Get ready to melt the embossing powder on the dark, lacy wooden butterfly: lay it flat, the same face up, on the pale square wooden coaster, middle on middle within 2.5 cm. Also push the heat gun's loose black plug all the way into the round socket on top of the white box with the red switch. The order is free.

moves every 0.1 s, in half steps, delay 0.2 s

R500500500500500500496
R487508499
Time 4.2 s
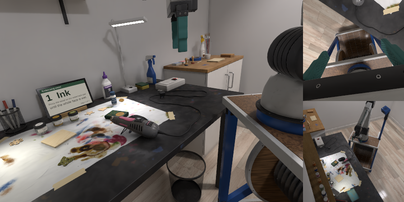C521 R520507363500600500501500600110

R467520495500500500490
R440536492500502500500
R419548489500504500492
R407558487500506500500
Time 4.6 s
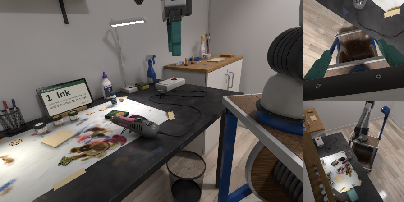C521 R512511362500600500502500600100

R399560484499506502492
R395562484499506502500
R394564486499506502493
R394564486499508502500
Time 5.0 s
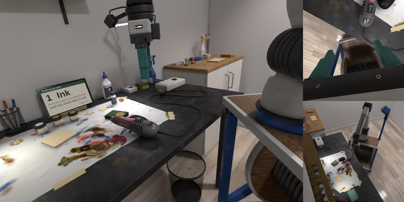C521 R491524359501600500506500600084

R395562484499508502492
R395564484501508503500
R396564486502508501495
R396566486499506502500
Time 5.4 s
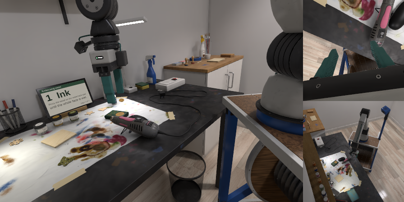C521 R468539356501600500512500599069

R399570485499506502500
R401572484499508502500
R405576486499508502500
R412576490501506503500
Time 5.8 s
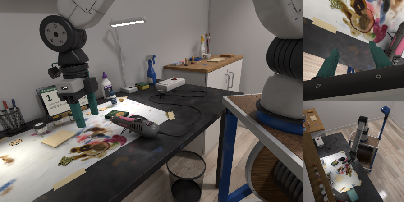C521 R445554353501600500517500598064

R419572489501504503500
R434558489
R454542494
R472522498
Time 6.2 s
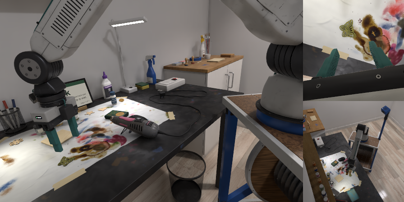C521 R428570350501600500521500598064

hold
hold
hold
R500502500
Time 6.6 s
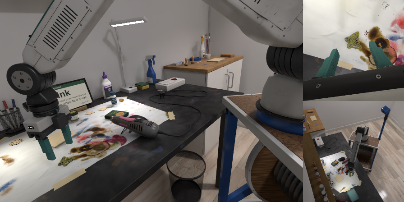C521 R425572350500600500521500598064

R501512498
R501522498
R503526499
R501524498500502500494
R501520498
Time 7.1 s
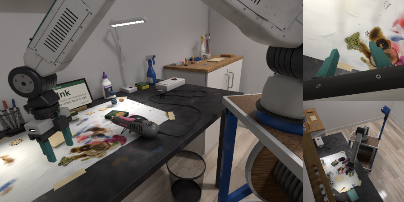C521 R425576350500600500521500598064

R500518500500500500488
R500516500
R500514500
R500512500
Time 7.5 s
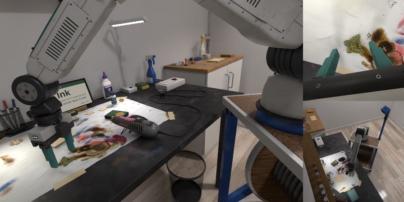C521 R425580349500600500521500598061

R500512500
R500508500
hold
hold
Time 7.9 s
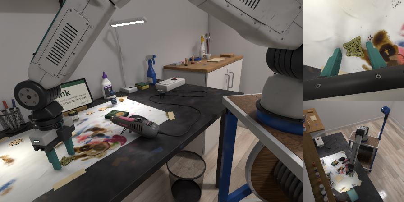C521 R425583349500600500521500598052

R500502500500500500480
hold
hold
hold
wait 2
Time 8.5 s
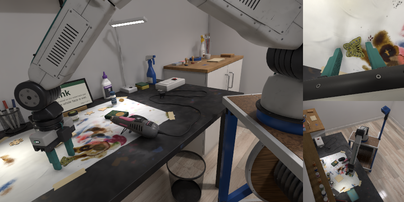C521 R425583349500600500521500598035

R499490502
R497472505500500500496
R492456512
R485452522
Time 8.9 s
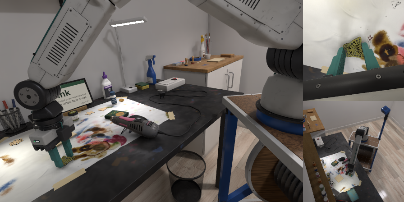C521 R425581350500600500521500598036

R472464540
R457482559
R446496576
R440500585
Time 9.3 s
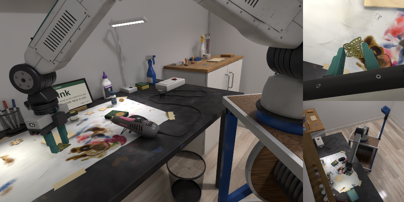C521 R418573359500600500521500598036

R440504585
R446508576
R457512559
R470512541
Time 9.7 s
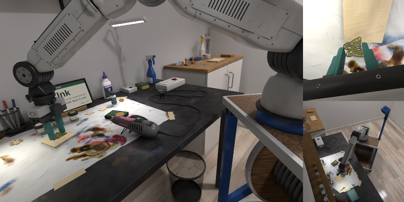C521 R406574376500600500521500598036

R482510525
R492504512
hold
hold
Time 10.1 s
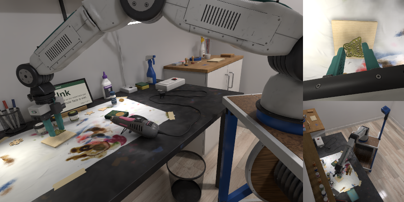C521 R401576383500600500521500598036

hold
R501508498
R498516499
R498520499
R498516499
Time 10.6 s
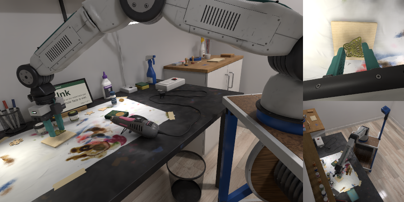C521 R401578383500600500521500598036

R498516499
R500514500
R500508500
hold
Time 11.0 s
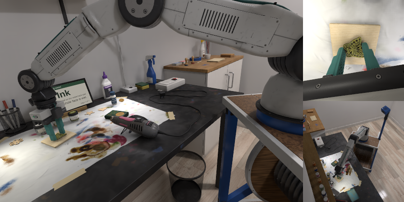C521 R401581383500600500521500598036

hold
R500502500500500500520
hold
hold
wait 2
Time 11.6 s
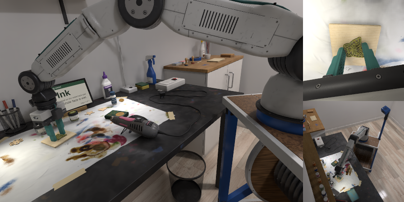C521 R401581383500600500521500598056

hold
R500498500
R500476500
R504448502
R521424508500502500500
R542414518500504500500
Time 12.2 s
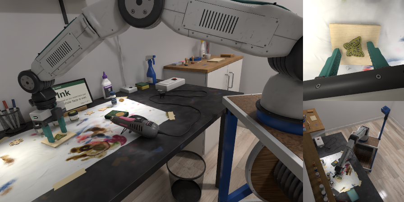C521 R401578383500600500521500598056

R566414529500512504500
R584426537501520507500
R597446548503526508500
R605468554504528506500
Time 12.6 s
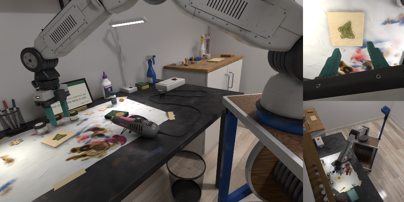C521 R412560387497600500528500596056

R609486560505530509500
R608496562505530509500
R605500567506530507500
R604500571506532507500
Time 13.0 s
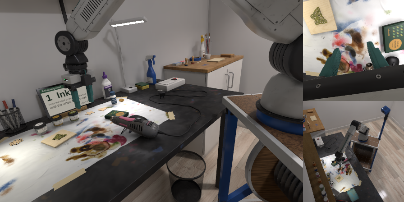C521 R435554400491599504548500588056

R602500574507530508500
R598500579508530506500
R596502583508530506500
R595502585508530506500
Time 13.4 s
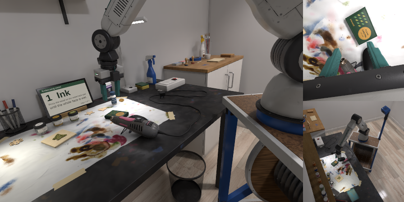C521 R458554416486598512567500574056

R592500585508530506500
R588500590509532504500
R585500595509532504500
R582504598511530505500
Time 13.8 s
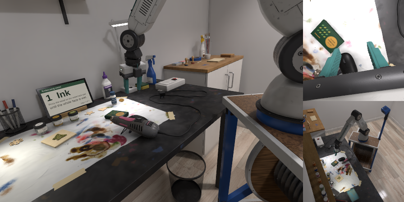C521 R479555434485597520582501557056

R581514600512530503500
R576526597510528502500
R566536591506520501500
R555540581504514500500
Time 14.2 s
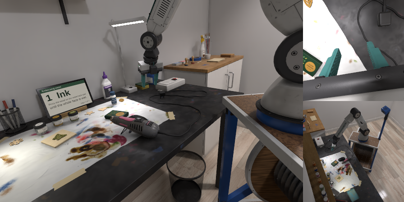C521 R497557456488594530593501536056

R539536563504508500500
R526526543
R511512523
hold
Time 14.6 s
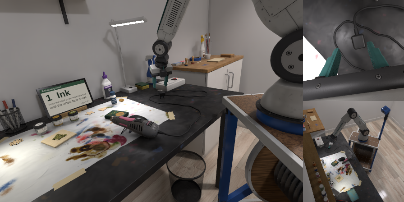C521 R508565471490593534596500528056

hold
R500500500
R500502500500500500496
R500510500
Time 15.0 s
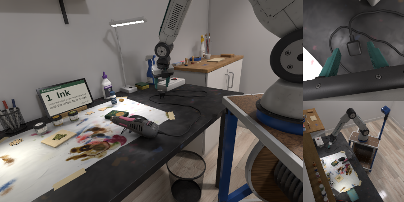C521 R509566473490593534596500528056

R498518499500500500493
R498524499
R498526499
R500526500
